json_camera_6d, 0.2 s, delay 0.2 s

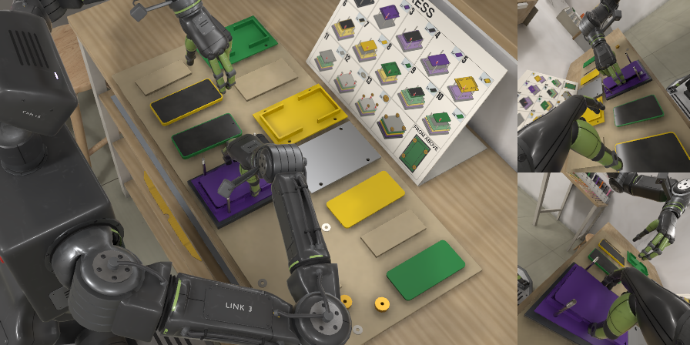R -32 5 1402, -2 48 88, -52 -75 40, 71, tips 15 3 124, 23 89 125, 6 89 125, -10 43 56, -22 42 51. L -108 -209 1457, 1 58 81, -72 -56 41, 92, tips 15 7 125, 24 -100 126, 6 -101 125, -10 -40 65, -21 -39 60. Base. Camera 1191, 0 -58 -81
{"right": {"position": [-0.032, 0.005, 1.402], "rotation": [-0.852, 0.453, -0.264, -0.524, -0.753, 0.398], "gripper": 0.071, "thumb": [0.015, 0.003, 0.124], "index": [0.023, 0.089, 0.125], "middle": [0.006, 0.089, 0.125], "ring": [-0.010, 0.043, 0.056], "little": [-0.022, 0.042, 0.051]}, "left": {"position": [-0.108, -0.209, 1.457], "rotation": [-0.692, 0.589, -0.418, -0.722, -0.560, 0.406], "gripper": 0.092, "thumb": [0.015, 0.007, 0.125], "index": [0.024, -0.100, 0.126], "middle": [0.006, -0.101, 0.125], "ring": [-0.010, -0.040, 0.065], "little": [-0.021, -0.039, 0.060]}, "base": [0.000, 0.000, 0.000]}

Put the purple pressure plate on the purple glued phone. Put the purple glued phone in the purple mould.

{"right": {"position": [-0.031, 0.009, 1.408], "rotation": [-0.848, 0.477, -0.229, -0.525, -0.704, 0.479], "gripper": 0.055, "thumb": [0.016, 0.028, 0.123], "index": [0.022, 0.076, 0.125], "middle": [0.006, 0.077, 0.124], "ring": [-0.011, 0.043, 0.056], "little": [-0.021, 0.041, 0.051]}, "left": {"position": [-0.108, -0.209, 1.457], "rotation": [-0.692, 0.589, -0.417, -0.722, -0.560, 0.406], "gripper": 0.092, "thumb": [0.015, 0.007, 0.125], "index": [0.024, -0.100, 0.126], "middle": [0.006, -0.101, 0.125], "ring": [-0.010, -0.040, 0.065], "little": [-0.021, -0.039, 0.059]}, "base": [0.000, 0.000, 0.000]}
